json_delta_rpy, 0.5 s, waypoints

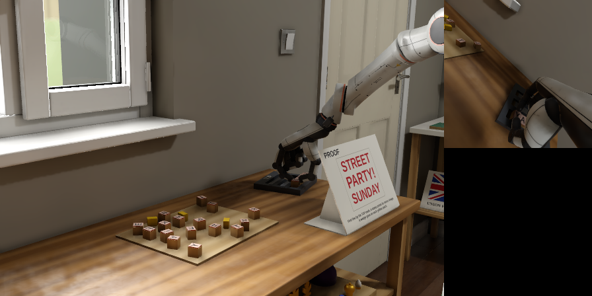R 630 -330 778, -2 3 -100, 100 -3 -2, 7, tips 25 46 155, 26 85 157, 9 64 89, -14 61 80, -31 59 72. Base. Camera 179 1162 1218, 42 -88 -21, -90 -43 1

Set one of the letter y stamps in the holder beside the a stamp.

{"arm": {"position": {"x": -0.4, "y": -0.2, "z": -0.2}, "rotation": {"roll": 0.1, "pitch": 0.2, "yaw": 0.0}, "grip": 0.08, "thumb": {"thumb_x": -0.2, "thumb_y": -3.1, "thumb_z": 0.2}, "index": {"index_x": -0.4, "index_y": 2.2, "index_z": 0.1}, "middle": {"middle_x": 0.0, "middle_y": -0.3, "middle_z": -0.2}, "ring": {"ring_x": -0.4, "ring_y": -0.3, "ring_z": 0.0}, "little": {"little_x": 0.6, "little_y": 0.0, "little_z": 0.0}}, "base": {"forward": 0.0, "left": -0.1, "turn_left": 0.0}}
